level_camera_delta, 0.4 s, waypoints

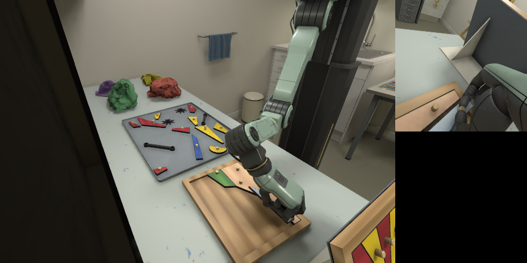R 233 522 385, 5 100 -1, 84 -4 -55, 0, tips 22 42 128, 25 67 130, 8 54 76, -13 51 67. Base. Camera 566, -1 53 85, 100 2 0

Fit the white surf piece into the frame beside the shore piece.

R499505500500500500500t501507497i501492496m500500500r500500500 B500500500
